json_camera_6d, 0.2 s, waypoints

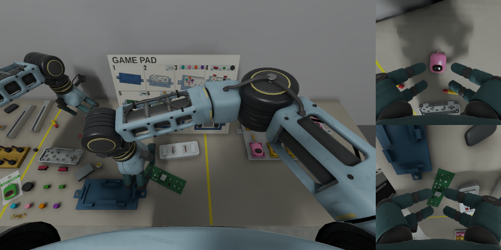R -121 135 482, 17 56 81, 11 -83 55, 17, tips 18 -17 109, 19 16 109, -19 16 109, -19 -16 109. L -408 -46 642, -1 55 83, 97 21 -13, 38, tips 18 27 112, 19 -27 111, -19 -27 111, -19 27 112. Base. Head 0 56. Camera 1323, 0 -56 -83
{"right": {"position": [-0.121, 0.135, 0.482], "rotation": [-0.979, 0.006, 0.205, 0.110, -0.825, 0.554], "gripper": 0.017, "thumb": [0.018, -0.017, 0.109], "index": [0.019, 0.016, 0.109], "middle": [-0.019, 0.016, 0.109], "ring": [-0.019, -0.016, 0.109]}, "left": {"position": [-0.408, -0.046, 0.642], "rotation": [0.247, -0.805, 0.540, 0.969, 0.211, -0.129], "gripper": 0.038, "thumb": [0.018, 0.027, 0.112], "index": [0.019, -0.027, 0.111], "middle": [-0.019, -0.027, 0.111], "ring": [-0.019, 0.027, 0.112]}, "base": [0.000, 0.000, 0.000], "head": [0.001, 0.979]}

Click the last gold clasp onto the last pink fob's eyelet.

{"right": {"position": [-0.121, 0.135, 0.482], "rotation": [-0.979, 0.007, 0.205, 0.110, -0.826, 0.553], "gripper": 0.017, "thumb": [0.018, -0.017, 0.109], "index": [0.019, 0.016, 0.109], "middle": [-0.019, 0.016, 0.109], "ring": [-0.019, -0.017, 0.109]}, "left": {"position": [-0.408, -0.044, 0.648], "rotation": [0.281, -0.797, 0.535, 0.960, 0.239, -0.149], "gripper": 0.038, "thumb": [0.018, 0.028, 0.112], "index": [0.019, -0.028, 0.112], "middle": [-0.019, -0.028, 0.112], "ring": [-0.019, 0.027, 0.112]}, "base": [0.000, 0.000, 0.000], "head": [-0.001, 0.977]}
